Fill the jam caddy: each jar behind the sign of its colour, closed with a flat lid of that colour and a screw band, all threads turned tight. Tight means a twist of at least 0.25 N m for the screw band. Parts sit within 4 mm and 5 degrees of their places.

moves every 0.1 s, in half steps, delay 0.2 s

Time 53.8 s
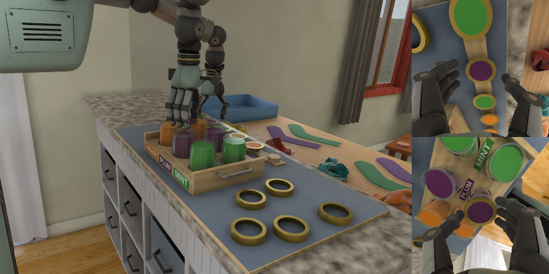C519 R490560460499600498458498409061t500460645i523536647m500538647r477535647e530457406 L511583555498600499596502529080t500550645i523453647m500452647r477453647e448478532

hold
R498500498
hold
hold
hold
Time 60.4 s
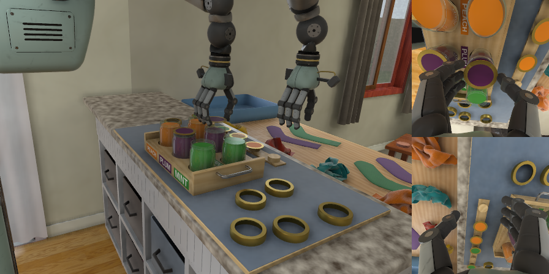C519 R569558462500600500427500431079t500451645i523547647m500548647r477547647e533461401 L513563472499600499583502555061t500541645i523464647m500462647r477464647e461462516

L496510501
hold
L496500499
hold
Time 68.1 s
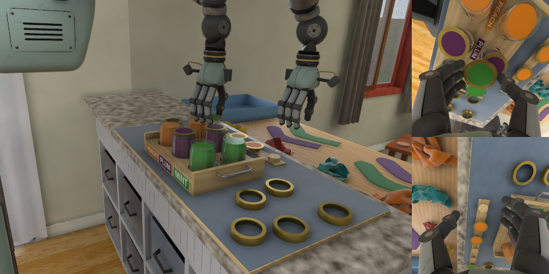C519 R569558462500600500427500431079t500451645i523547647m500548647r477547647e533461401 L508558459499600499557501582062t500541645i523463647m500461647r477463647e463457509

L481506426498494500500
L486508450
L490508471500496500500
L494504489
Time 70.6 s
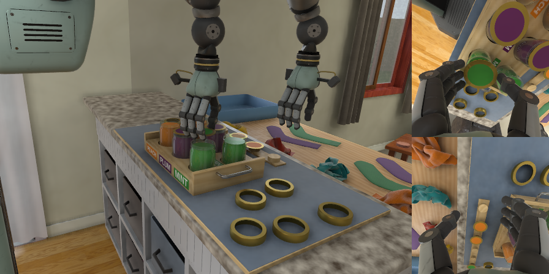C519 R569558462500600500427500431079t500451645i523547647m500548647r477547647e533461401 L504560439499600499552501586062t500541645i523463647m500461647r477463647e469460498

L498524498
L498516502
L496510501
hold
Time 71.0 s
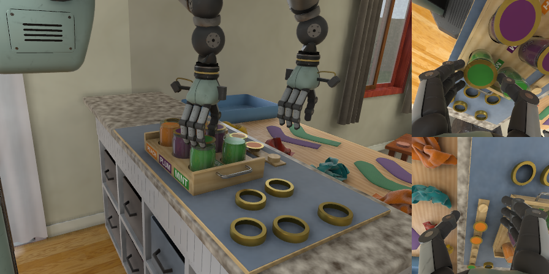C519 R570558462500600500427500431079t500451645i523547647m500548647r477547647e533461401 L504566438499600498552502586062t500541645i523463647m500461647r477463647e470464497

hold
hold
L498500500t500499500m500502500
Lt500499500m500501500
L498500502t500501500i500499500m500499500r500499500
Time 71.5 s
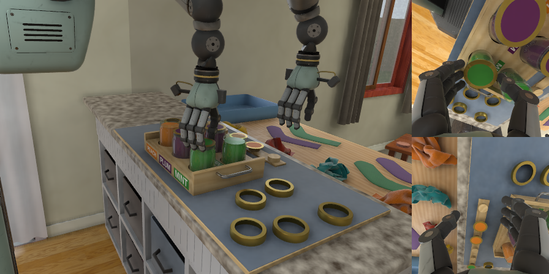C519 R569558462500600500427500431079t500451645i523547647m500548647r477547647e533461401 L504567438499600498552502586062t500541645i523463647m500461647r477463647e470465497

L498498502
L496488501t500502500i500498500m500499500r500498500
L495472503t500502500i500498500m500498500r500498500
L496452518500502500500t500505500i500494500m500495500r500494500
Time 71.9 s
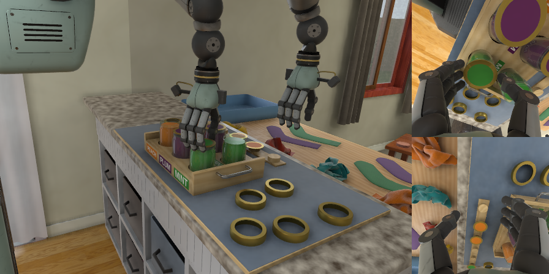C519 R570558462500600500427500431079t500451645i523547647m500548647r477547647e533461401 L504566438499600498552502586064t500542645i523463647m500460647r477462647e470464497

R494498501 L496440536500504500500t500508500i500490500m500492500r500491500
R488502510 L496448565500504500500t500506500i500492500m500495500r500492500e471460547
R481510520500502500500 L492466590500506500500e462468563
R469524536 L491486605500508500500e458484569
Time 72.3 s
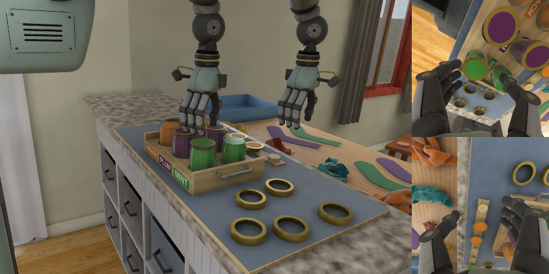C519 R569558462500600500427500431079t500451645i523547647m500548647r477547647e533461401 L504557443499600498553502585075t500547645i523455647m500454647r477456647e468459501

R456536552500502500500 L493502607500508500500e457494566
R445546564498502502500 L495508607500506500500
R442550569498504500500 L493508607500506500500
R441554571500504500500 L493506605500506500500
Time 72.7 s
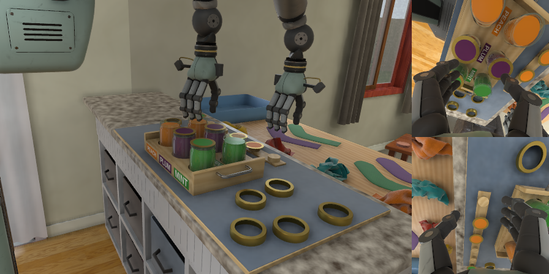C519 R562564471499600500426499433079t500451645i523547647m500548647r477547647e531465407 L503555466499600498558502582078t500549645i523453647m500453647r477453647e459454516

R442556569 L494506603502506500500
R448552558500502500500 L494508603502506500500
R457548548500504500500 L496508603500508500500e459500538
R470536532 L496508603500508500500e462500533
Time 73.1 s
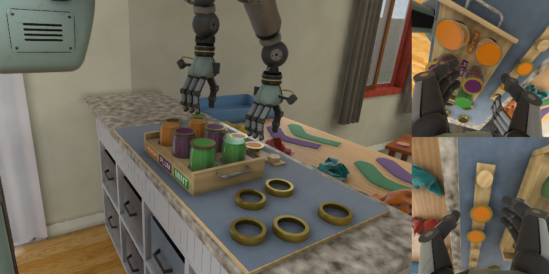C519 R549578488498600499425498434079t500451645i523547647m500548647r477547647e519477426 L502557492499600498562502579078t500549645i523453647m500453647r477453647e446455530

R482522517 L496508603502506500500e468500526
R493508503 L496512602502506500500e472506523
L497516600500506500500e477510520
R499498494 L497524600500506500500e484516515
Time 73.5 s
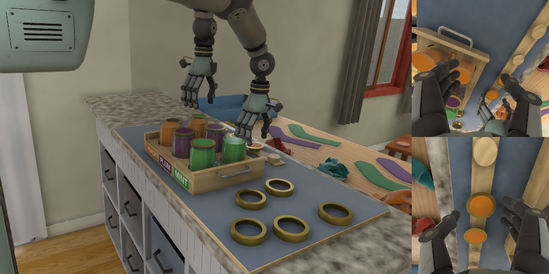C519 R545584494498600499424498435079t500451645i523547647m500548647r477547647e513483432 L501559515499600498566502575078t500549645i523453647m500453647r477453647e438455537

L497528598502506498500e489520512
L497530600502506498500e493536513
L497532600500506500500e498540510
L495536595500508500500e505546505
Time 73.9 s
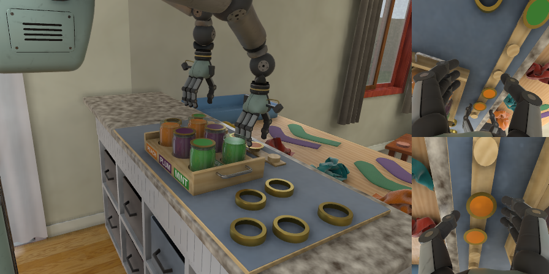C519 R545584494498600499424498435079t500451645i523547647m500548647r477547647e513483432 L501565538499600498570502572078t500549645i523453647m500453647r477453647e434459541

L495538595502508500500e512552501
L495540595502506498500e518556494
L496540591502506498500e525558487
L497540579502506500500e538562476
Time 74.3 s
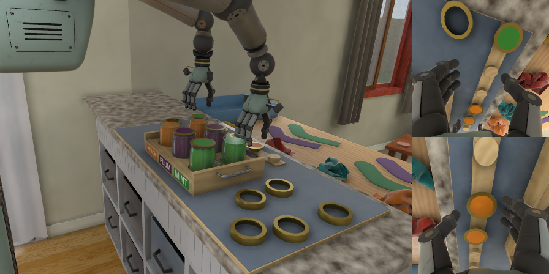C519 R545584494498600499424498435079t500451645i523547647m500548647r477547647e513483432 L500574560499600498573503568078t500549645i523453647m500453647r477453647e435469542

L498538565502506500500e544562467
L499530543502506498500
L498520520500504498500
L497508505
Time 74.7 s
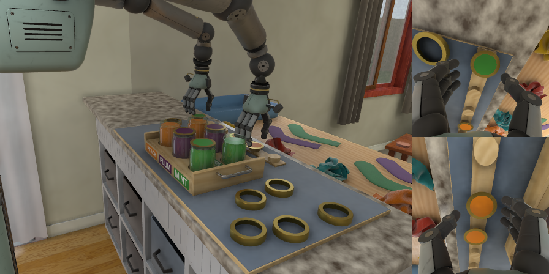C519 R545584494498600499424498435079t500451645i523547647m500548647r477547647e513483432 L499582575498600498576502564078t500549645i523453647m500453647r477453647e441480537

hold
L497496495502500500500
hold
L497498495
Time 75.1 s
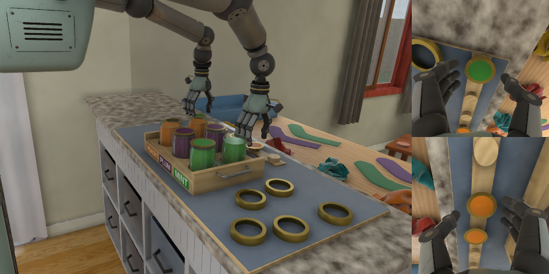C519 R545584494499600499424498435079t500451645i523547647m500548647r477547647e513483432 L499584576499600498577502564078t500549645i523453647m500453647r477453647e442482536

hold
R497498493
R496496489
hold
hold
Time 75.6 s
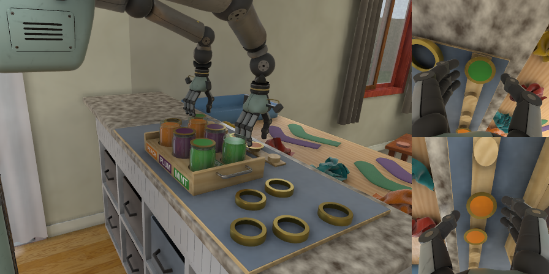C519 R545584493499600499424498435079t500451645i523547647m500548647r477547647e514483431 L499584576499600498577502564078t500549645i523453647m500453647r477453647e442482536

hold
hold
hold
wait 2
R498514491t500504500i500497500m500497500r500496500
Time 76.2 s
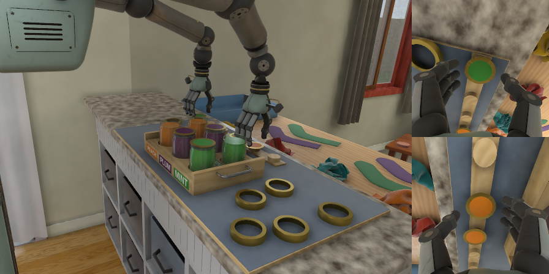C519 R545583493498600499424498435079t500451645i523547647m500548647r477547647e514482431 L499584576499600498577502564078t500549645i523453647m500453647r477453647e442482536

R498526489t500508500i500493500m500494500r500493500
R498524491t500511500i500490500m500490500r500490500
R497514495t500510500i500490500m500489500r500495500
Rt500504500i500495500m500495500r500495500
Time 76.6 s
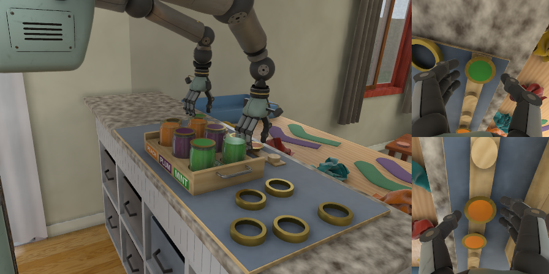C519 R545588492498600499424498436067t500457645i523541647m500542647r477541647e513485431 L499584576499600498577502564078t500549645i523453647m500453647r477453647e442482536

Rt500500499i500500499m500500499r500499500
R497498493t500501500i500501500m500499500
Rt500503500i500500499m500498500r500499500
Ri500499500
Rt500502500
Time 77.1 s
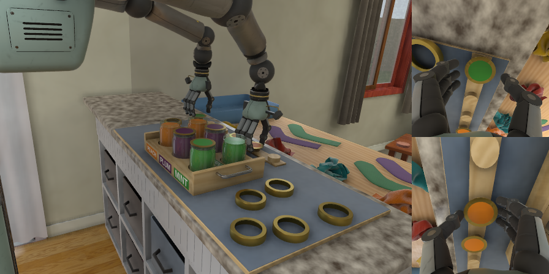C519 R545589492498600499424498435062t500460645i523537646m500540647r477538647e513486431 L499584576499600498577502564078t500549645i523453647m500453647r477453647e442482536

Rm500497500
R497496493
R497486493
R493472494
R483454492500498502500
R474436488500494502500
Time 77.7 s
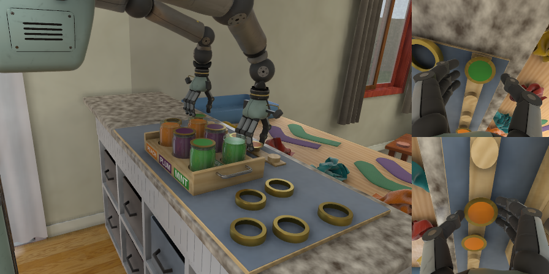C519 R545586492499600499424498435062t500461645i523536646m500540647r477537647e514484430 L499584576498600498577502564078t500549645i523453647m500453647r477453647e442482536

R464418488500490500500
R456414486500488500500
R446416486500486500500e513434478
R438424484500486502500
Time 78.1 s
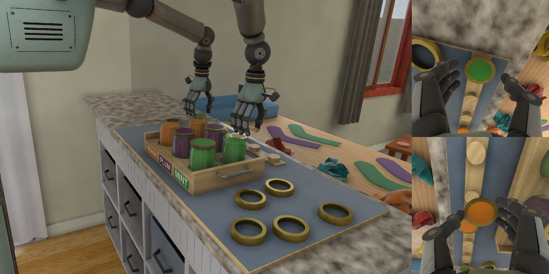C519 R538570491498600499428498430062t500461645i523536646m500540647r477537647e521471424 L499584576498600498577502564078t500549645i523453647m500453647r477453647e442482536

R422448483500486502500
R408470482500486502500e502472490
R404488479498486500500e494472501
R402494479500488500500e493480505
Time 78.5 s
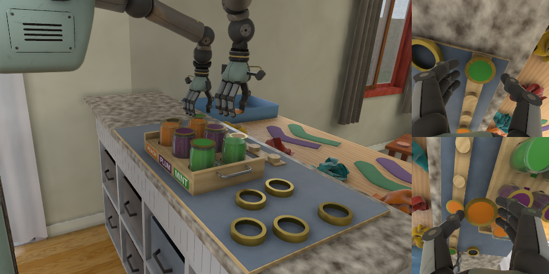C519 R521558488498600499436498423062t500461645i523536646m500540647r477537647e523460419 L499584576498600498577502564078t500549645i523453647m500453647r477453647e442482536

R398500480500486502500
R400502480500486502500
R402504480500486500500
R404504481500486500500
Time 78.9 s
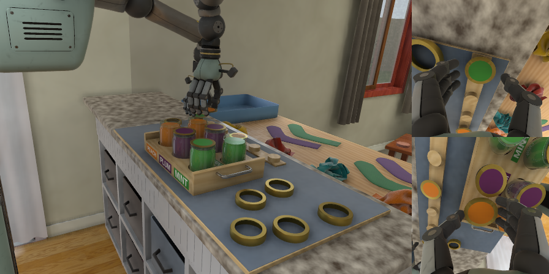C519 R500558484499600499444498417062t500461645i523536646m500540647r477537647e522457420 L499584576498600498577502564078t500549645i523453647m500453647r477453647e443482536

R412504481500486502500
R426506484500486502500
R450508487500490502500
R469508493500492500500
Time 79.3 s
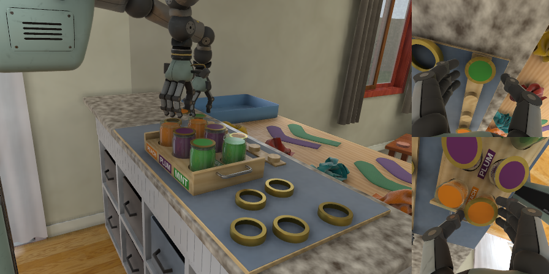C519 R481559481499600498453498412062t500461645i523536646m500540647r477537647e518459424 L499584576499600498577502564078t500549645i523453647m500453647r477453647e443482536

R487504495
hold
hold
hold
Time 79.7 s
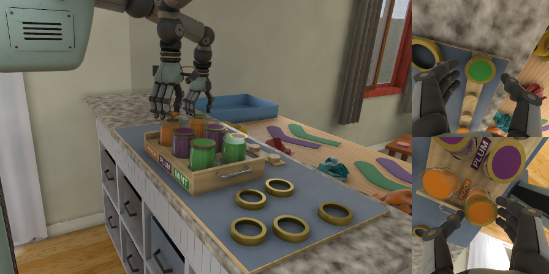C519 R477561480499600498457498410062t500461645i523536646m500540647r477537647e517459426 L499584576498600498577502564078t500549645i523453647m500453647r477453647e443482536

hold
hold
R502500500
R502500502
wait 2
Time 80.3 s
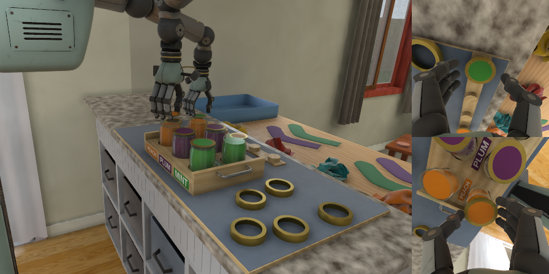C519 R477561481499600498457498410062t500461645i523536646m500540647r477537647e517460426 L499584576499600498577502564078t500549645i523453647m500453647r477453647e443482536

R499498496
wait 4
R500508500 L495510495t500496500i500503500m500502500r500503500
R500520500 L495520495t500492500i500507500m500506500r500507500
R498524500 L497518495t500489500i500510500m500509500r500510500
